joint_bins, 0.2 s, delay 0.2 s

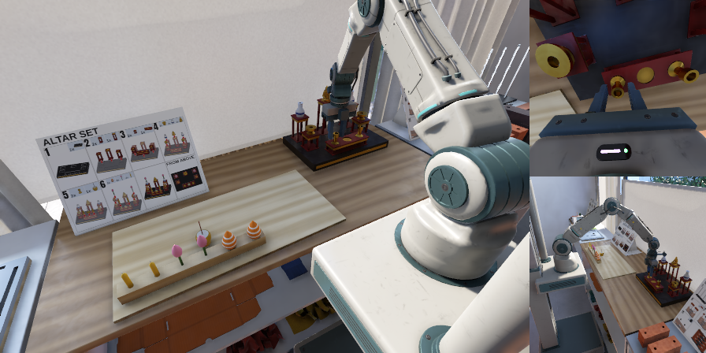R joints 9 48 -13 88 13 45 -18, 609 -173 106, 0 0 -100, -16 -99 0, 36. Torso joints 518. Base. Camera -99 413 587, 74 -30 -60, -41 -91 -6

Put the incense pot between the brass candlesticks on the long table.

124 118 127 132 126 134 131 84 128 128 128 128
